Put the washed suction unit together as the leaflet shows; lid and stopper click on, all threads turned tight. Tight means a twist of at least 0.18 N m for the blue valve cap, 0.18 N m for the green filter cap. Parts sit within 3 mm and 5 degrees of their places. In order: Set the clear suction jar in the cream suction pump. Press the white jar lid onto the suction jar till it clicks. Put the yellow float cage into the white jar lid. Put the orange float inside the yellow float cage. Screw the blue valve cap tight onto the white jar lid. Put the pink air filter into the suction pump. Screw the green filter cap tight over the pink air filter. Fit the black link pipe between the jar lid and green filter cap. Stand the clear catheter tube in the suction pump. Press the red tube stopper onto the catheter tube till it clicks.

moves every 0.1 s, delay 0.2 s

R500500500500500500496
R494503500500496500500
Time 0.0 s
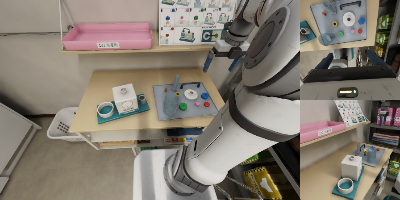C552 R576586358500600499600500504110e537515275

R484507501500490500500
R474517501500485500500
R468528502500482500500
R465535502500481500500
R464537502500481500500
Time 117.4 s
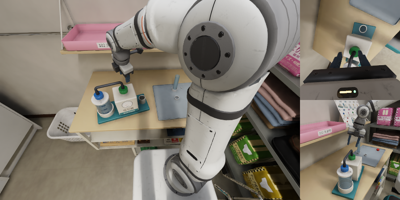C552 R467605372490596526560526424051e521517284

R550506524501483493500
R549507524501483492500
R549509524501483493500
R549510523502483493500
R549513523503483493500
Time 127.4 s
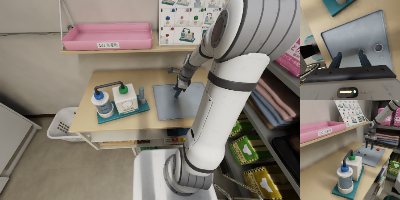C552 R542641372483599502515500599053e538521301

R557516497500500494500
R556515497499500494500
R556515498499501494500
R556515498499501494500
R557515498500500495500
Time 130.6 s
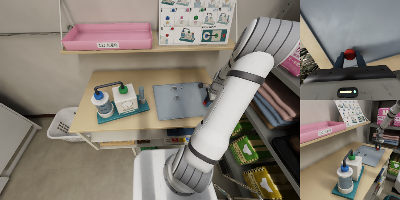C552 R595663369500600500516500599035e563534316

R444479503
R444479503
R443480502
R444479502
R444479502
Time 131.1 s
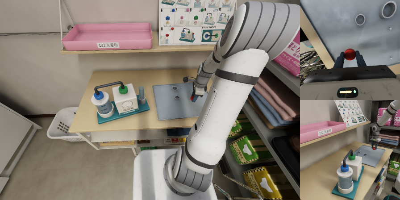C552 R568652371501600500516500599035e547526309

R444479503
R444480504
R444480504
R444479503
R443479503
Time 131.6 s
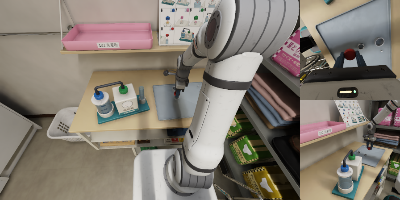C552 R539641372501600500516500599035e535521302

R443479503
R444480503500499501500
R444479503
R444479503
R446482503
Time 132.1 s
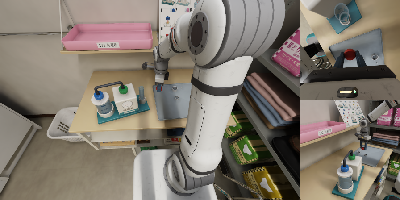C552 R510630374501600500515500599035e526520298

R457492502
R470503502
R485506501
hold
hold
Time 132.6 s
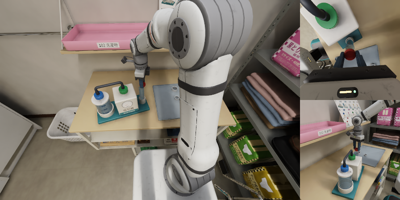C552 R486624375501600500515500599035e518522300

hold
hold
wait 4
R501503501
R501508501
R501511501
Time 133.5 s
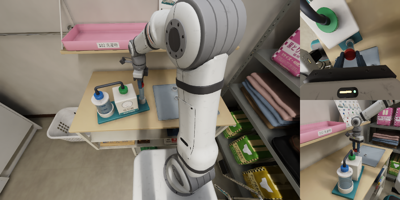C552 R485625376500600500515500599035e518522300

R500512500
R500511500
R500509500
R500507500
R500509500
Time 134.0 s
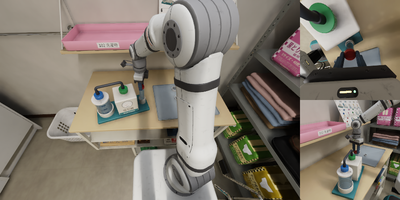C552 R485630376500600500515500599035e517523303

hold
hold
R501505500
R501501500500500501513
R500500500
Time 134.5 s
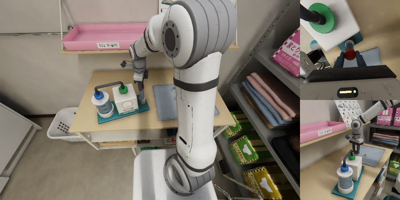C552 R485630376501600500515500599035e517523303

hold
hold
hold
hold
R500497500
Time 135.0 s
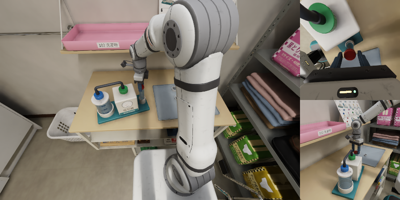C552 R485630376500600500515500599048e517523303

R501484499
R502471496500500500532
R507465482
R512466468
R516467459
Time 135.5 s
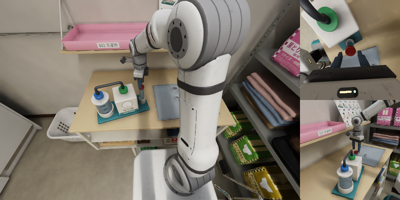C552 R486622375500600500515500599048e519522299

R517470460
R513484468
R509497478
R504503490
R502502497
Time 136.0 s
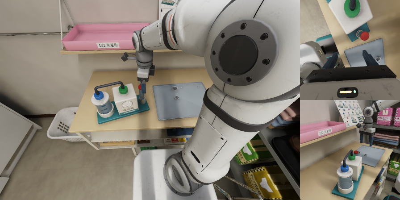C552 R493609357500600501515499599080e528516279

hold
R500500500
hold
hold
hold
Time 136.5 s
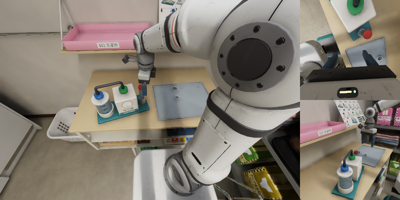C552 R494610355500600500515500599080e529515276

hold
hold
hold
hold
hold
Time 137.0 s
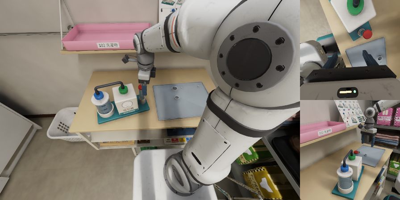C552 R493610355500600500515500599080e529515276

done
